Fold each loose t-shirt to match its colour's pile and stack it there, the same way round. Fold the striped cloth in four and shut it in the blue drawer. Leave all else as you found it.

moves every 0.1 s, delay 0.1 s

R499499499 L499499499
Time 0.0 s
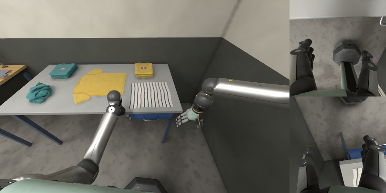C546 R572657336499600500400499510126t500425645i523574647m500574647r477574647e621556290 L459669353500600500599500490126t500576645i523426647m500426647r477426647e438640270 E505546

hold
hold
hold
R500499499
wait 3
R499497499 L500497499
R499491499e499492501 L500491499e501491501
R500482499e499483501 L499483499e501482501
R500476499e499478501 L499477499e501478502
R499474498e499478501 L500474499e500478503
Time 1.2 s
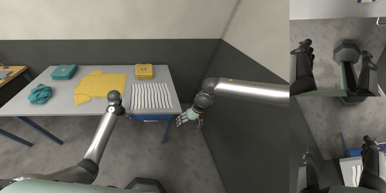C546 R572656336499600500400499510126t500425645i523574647m500574647r477574647e621555289 L459668352500600500599500490126t500576645i523426647m500426647r477426647e438640270 E505546

R499475499e499479501 L500475500e500478503
R499478500e498480502 L499479499e501479502
R499479500e498480502 L499479499e501479501
R499478499e499480501 L500479499e501479501
R499480499e499481501 L500480499e501479501
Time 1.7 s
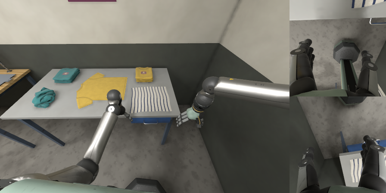C546 R572655336500600500400500510126t500425645i523574647m500574647r477574647e621555289 L459667353500600500599500490126t500576645i523426647m500426647r477426647e438640270 E505546

R499486499e498484502 L499486499e502481499
Re498492502 L499494499e502489499
hold
hold
R500498499
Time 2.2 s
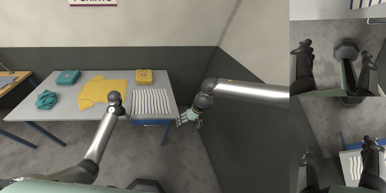C546 R572657336499600500400499510126t500425645i523574647m500574647r477574647e621556290 L459669352500600500599500490126t500576645i523426647m500426647r477426647e438640269 E505546

hold
hold
L500498500501502500500
L502497503501506502500
L505496506502510504500
L507494510504516506500
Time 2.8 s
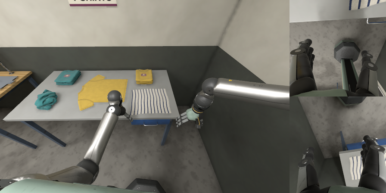C546 R572657336499600500400499510126t500425645i523574647m500574647r477574647e621556290 L460668354498600502599502484126t500576645i523426647m500426647r477426647e438639271 E505546

L510493512505522507500
L512491515505527509500
L515489517505531512500
L518489519506536514500
L520490519505540517500
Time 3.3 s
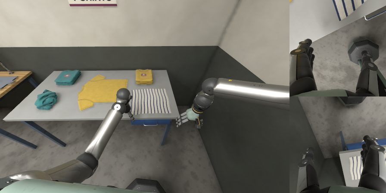C546 R572657336500600500400499510126t500425645i523574647m500574647r477574647e621556289 L467664362484597515577522440126t500576645i523426647m500426647r477426647e435636278 E505546

L521490518504543520500
L523491517503546522500
L523495515501549525500
L521499512499550528500
L518504510497552532500
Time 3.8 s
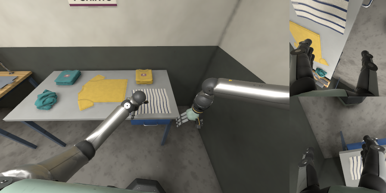C546 R572657336499600500400499510126t500425645i523574647m500574647r477574647e621556289 L479660373469585543490542410126t500576645i523426647m500426647r477426647e430628290 E505546

L513509507495551535500
L507514505492552538500
L504516506491553537500
L506514507491554532500
L507507505490550522500
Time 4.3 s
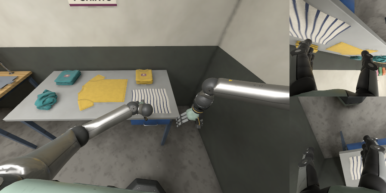C546 R572657336499600500400499510126t500425645i523574647m500574647r477574647e621556289 L485667377472568568405492469126t500576645i523426647m500426647r477426647e421614304 E505546

L501501500489544515500
L490496496487541514500e467464513
L477491492486538516500e465461510
L463487487486537517500e462456505
L454486482485535518500e460455500
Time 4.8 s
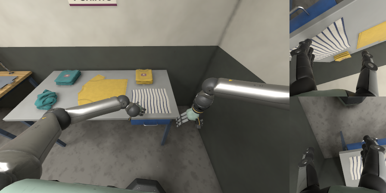C546 R572657336499600500400499510126t500425645i523574647m500574647r477574647e621556289 L480666376501578562422462550126t500576645i523426647m500426647r477426647e402593310 E505546

L449486476484532517500e463457495
L449486470484528515500e466460491
L449485465484525513500e470463488
L452485462483522510500e473468485
L457485461483519507500e477472484
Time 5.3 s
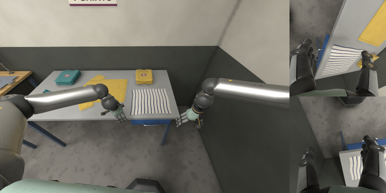C546 R572657336500600500400500510126t500425645i523574647m500574647r477574647e621556289 L452660360503593536475466591126t500576645i523426647m500426647r477426647e383572303 E505546

L461485461484516506500e480477484
L467486463486513504500e484482485
L473487466487511502500e486484486
L480489470489509501500e490487489
L486490476491507500500
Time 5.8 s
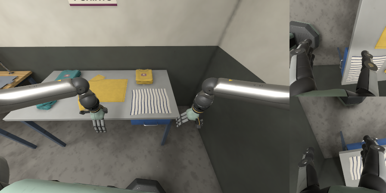C546 R572656336500600500400500510126t500425645i523574647m500574647r477574647e622555289 L432653340500600509503491600126t500576645i523426647m500426647r477426647e373561294 E505546

L490492481493505500500
L494495488496503500500
L498497494498502500500
hold
hold
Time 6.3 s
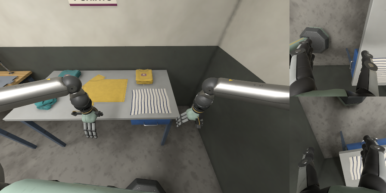C546 R572656336500600500400500510126t500425645i523574647m500574647r477574647e622556289 L427651333500600500511500599126t500576645i523426647m500426647r477426647e371560291 E505546

hold
hold
L501498498
hold
hold
hold
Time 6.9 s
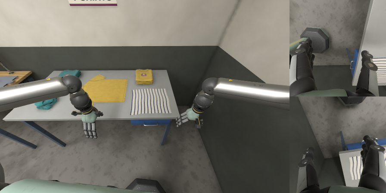C546 R572656336500600500400500510126t500425645i523574647m500574647r477574647e622556289 L428651332500600500510500599126t500576645i523426647m500426647r477426647e371560291 E505546

B501501500
B504504501
B509509501
B515515502
B521520503
B526525504
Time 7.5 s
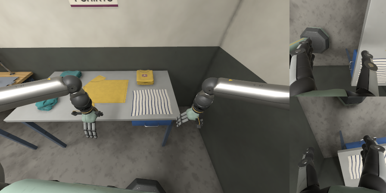C546 R572656337499600500400499510126t500425645i523574647m500574647r477574647e619556292 L427650333499600500510500599126t500576645i523426647m500426647r477426647e369561294 E505546

B530529505
B534533505
B538537505
B541540506
B543543507
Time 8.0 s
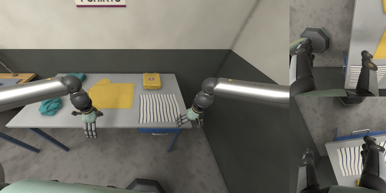C546 R572656336499600500400499510126t500425645i523574647m500574647r477574647e619556293 L427651333500600500510500599126t500576645i523426647m500426647r477426647e368560294 E505546

B546545507
B548548507
B549549508
B551550508
B551549508
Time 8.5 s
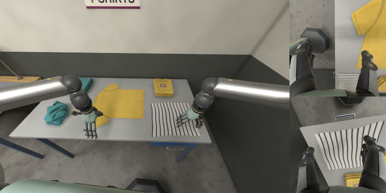C546 R572656336500600500400500510126t500425645i523574647m500574647r477574647e619556293 L428651333500600500510500599126t500576645i523426647m500426647r477426647e368560294 E505546

B551550508
B549549507
B549548507
B547545507
B544543507
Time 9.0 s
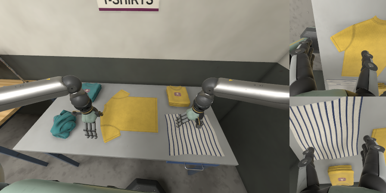C546 R572656336500600500400500510126t500425645i523574647m500574647r477574647e619556292 L428651332500600500510500599126t500576645i523426647m500426647r477426647e369560293 E505546

B540540506
B537536505
B533532505
B528528505
B524524504
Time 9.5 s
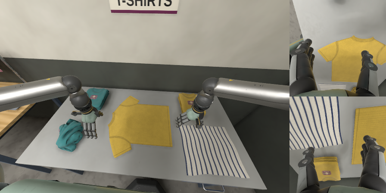C546 R572656336500600500400500510126t500425645i523574647m500574647r477574647e621555290 L428651332500600500510500599126t500576645i523426647m500426647r477426647e370560292 E505546

B520519503
B515514502
B509509501
hold
hold
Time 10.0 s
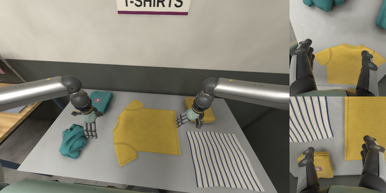C546 R572656335500600500400500510126t500425645i523574647m500574647r477574647e622555288 L428651332500600500510500599126t500576645i523426647m500426647r477426647e372560290 E505546

hold
hold
hold
hold
hold
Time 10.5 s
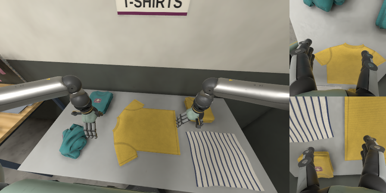C546 R572656336500600500400500510126t500425645i523574647m500574647r477574647e621556290 L428651333500600500510500599126t500576645i523426647m500426647r477426647e371560291 E505546

hold
hold
hold
E500501
E494515
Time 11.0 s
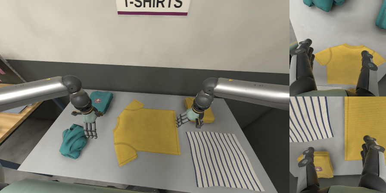C546 R572656336500600500400500510126t500425645i523574647m500574647r477574647e621556289 L428651333500600500510500599126t500576645i523426647m500426647r477426647e371560291 E505546

E486538
E479555
E480554
hold
hold
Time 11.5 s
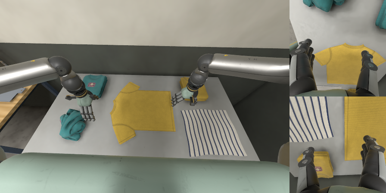C558 R563652343500600500400500502126t500425645i523574647m500574647r477574647e616552301 L420647328500600500502500600126t500576645i523426647m500426647r477426647e367557283 E501558

hold
hold
hold
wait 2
R500499497500496500500t500502500i500498500m500498500r500498500 L505500495t500497500i500503500m500503500r500503500e502497504
R499499495500492500500t500504502i500498501m500498501r500498501 L510501491t500495502i500502501m500502501r500502501e503494506
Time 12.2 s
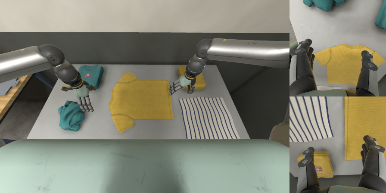C560 R562652345500600500400500500126t500425645i523574647m500574647r477574647e616551303 L419646327500600500501500600126t500576645i523426647m500426647r477426647e366555282 E500560

R499500494500490500500t500501500i500499500m500499500r500499500 L513501488t500499500i500501500m500501500r500501500e503492507
R499500494500489500500t500503500i500497500m500497500r500497500 L515501487t500497500i500503500m500503500r500503500e503492508
R498500494500488500500t500503499i500496499m500496499r500496499 L515502487t500497499i500504499m500504499r500504499e505493508
R497500493500487500500t500504499i500495499m500495499r500495499 L515504487t500495499i500505499m500505499r500505499e505494509
R497501491500486500500t500505499i500496499m500496499r500496499 L516505485t500494500i500506500m500506500r500506500e506496510
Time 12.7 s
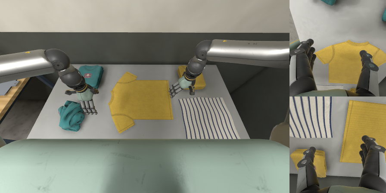C560 R561652342500600500402500479121t500430646i523568647m500568647r477568647e616550303 L426647321500600500501500600120t500570645i523432647m500432647r477432647e368551285 E500560

R496501492500485500500i500495500m500495500r500495500 L517505485t500492500i500506500m500506500r500506500e506501510
R496503490500484500500t500506500i500495500m500495500r500495500 L517507484t500491500i500507500m500507500r500507500e508505511
R495503490500484500500t500508500i500493500m500493500r500493500 L518508485500501500500t500492500i500506500m500506500r500506500
R495504489500483500500t500509500 L518509485t500493499i500507500m500507500r500507500
R494505488500483501500t500508500i500494500m500494500r500494500 L518510485t500494499i500509500m500509500r500509500
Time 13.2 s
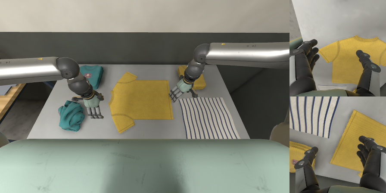C560 R558654337500600500413500451103t500439645i523560646m500560646r477560646e615551303 L435652314500600500502500600100t500559646i523441647m500441647r477441647e372553291 E500560

R493505488500482501500t500507499i500494500m500494500r500494500 L518511485t500494499i500510500m500510500r500510500
R494505488500482500500t500506499i500493500m500493500r500493500 L517511486t500494500i500511500m500511500r500511500
R493506488500482500500t500506500i500492500m500492500r500492500 L516512486t500493500i500511500m500511500r500511500
R492507487500482500500t500506500i500490500m500490500r500490500 L516513487t500493500i500511500m500511500r500511500
R492508487500483500500t500507500i500489500m500489500r500489500 L515513488t500492500i500511500m500511500r500511500
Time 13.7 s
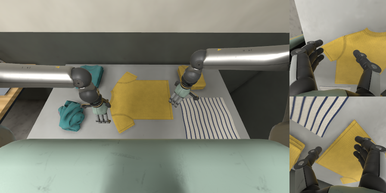C560 R555657331500600500434499425084t500448645i523549646m500549646r477549646e614552304 L444659306500600500502500600075t500550645i523457647m500457647r477457647e379559298 E500560

R493508487500483500500t500507500i500494500m500494500r500494500e493502505 L515513488t500492500i500505500m500505500r500505500
R493509487500483500500t500507500i500495500m500495500r500495500e492501506 L514513489t500491500i500505500m500505500r500505500
R492509487500484500500t500508500i500494500m500494500r500494500 L513512491500501500500t500491500i500505500m500505500r500505500
R492509487500484500500t500508500i500491500m500491500r500491500 L512513491t500490500i500505500m500505500r500505500
R493510488500484500500t500509500i500494500m500494500r500494500 L511514491t500489500i500505500m500505500r500505500
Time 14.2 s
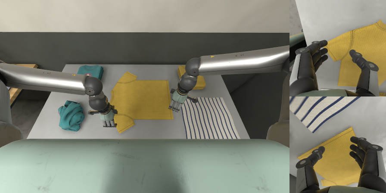C560 R550662324500600499462499408063t500458645i523538646m500538646r477538646e611554307 L452666301500600500503500600054t500539645i523467647m500467647r477467647e386565304 E500560

R494510489500486500500t500510500i500495500m500495500r500495500 L510514492t500495500i500505500m500505500r500505500
R493511489500487501500t500510500i500495500m500495500r500495500 L509514494t500495500i500505500m500505500r500505500e510510506
R493516489500488501500t500505500i500495500m500495500r500495500 L508514494t500496499i500502500m500502500r500502500e510510505
R494522489500489500500t500505500i500495500m500495500r500495500 L507514495t500491498i500504499m500504499r500504499e507509504
R494525490501489500500t500504500i500495500m500495500r500495500 L506513495t500498500i500501500m500501500r500501500
